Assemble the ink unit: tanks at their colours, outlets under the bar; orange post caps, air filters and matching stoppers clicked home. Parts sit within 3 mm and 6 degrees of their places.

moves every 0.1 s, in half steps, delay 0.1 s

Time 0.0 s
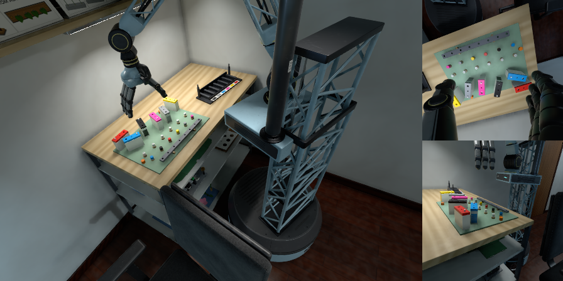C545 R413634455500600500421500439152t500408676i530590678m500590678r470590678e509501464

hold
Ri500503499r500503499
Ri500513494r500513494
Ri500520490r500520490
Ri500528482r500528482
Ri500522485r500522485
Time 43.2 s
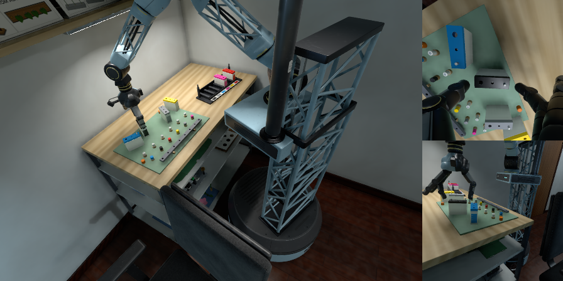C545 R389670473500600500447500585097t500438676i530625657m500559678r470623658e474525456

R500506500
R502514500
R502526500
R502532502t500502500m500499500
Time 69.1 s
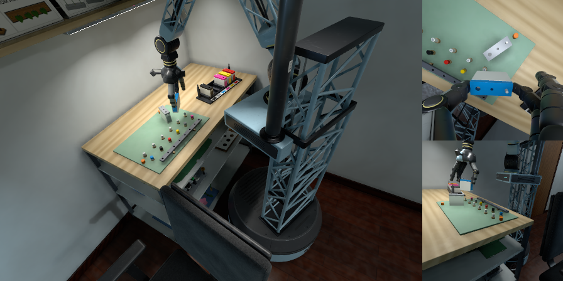C545 R440656496492600500501500600079t500445676i530597676m500548678r470596676e510499457

R582496574500468502500t500515499m500476496
R580496573500468502500t500524497i500501499m500463491r500501499
R579494571500468502500t500530495i500500499m500455487r500500499
R581496571500468502500i500499500
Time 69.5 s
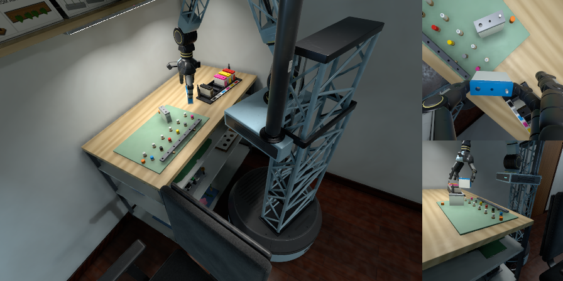C545 R457655512489599497478500597079t500445676i530597676m500547678r470596676e520496467

R579496571500468502500i500498501r500499500
R580496573500468502500i500498501r500499501
R582496574500468502500
R584496574498468502500e522502534
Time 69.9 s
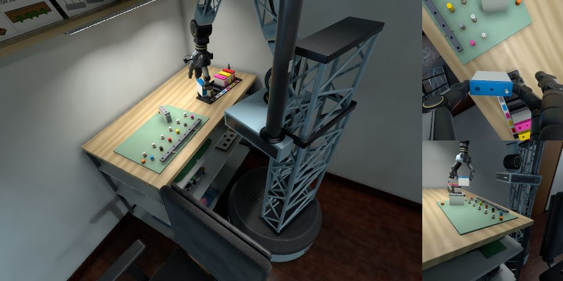C545 R474655527488599494455500589078t500445676i530596676m500547678r470596675e528496475

R582496576498468502500
R575502581498468502500
R566512587498470500500
R543530591498474500500
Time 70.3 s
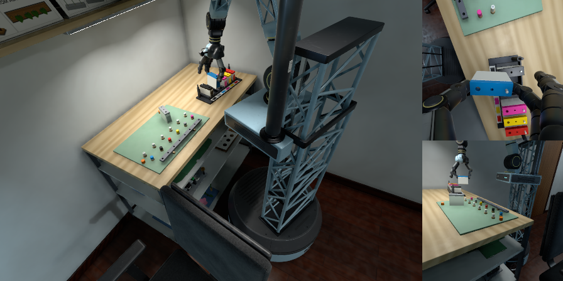C545 R490654543488599490435500576078t500446676i530595676m500547678r470595676e532497484

R516542590500480500500
R496548577
R485544558502496500500
R481534539
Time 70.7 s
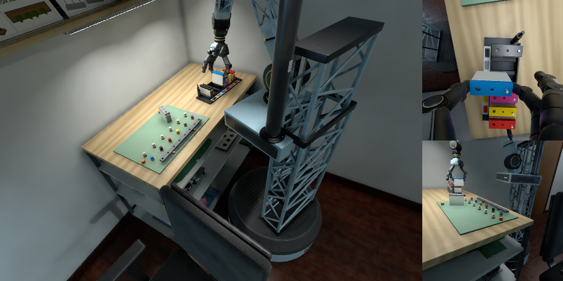C545 R496662561490599487425501566078t500446676i530595676m500547678r470595676e528504501

R483524527
R491514517
R494506509
hold
